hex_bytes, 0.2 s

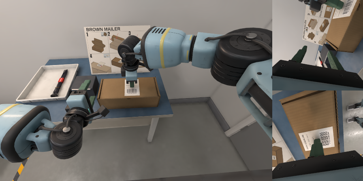R -21 411 405, 0 100 9, 6 9 -99, 0. L -186 340 299, -5 20 98, 1 98 -20, 70. Base. Camera 526, 0 75 66, 100 0 0

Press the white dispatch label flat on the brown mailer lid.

7F2945812800800800FFF8008008008008008005BE800800800
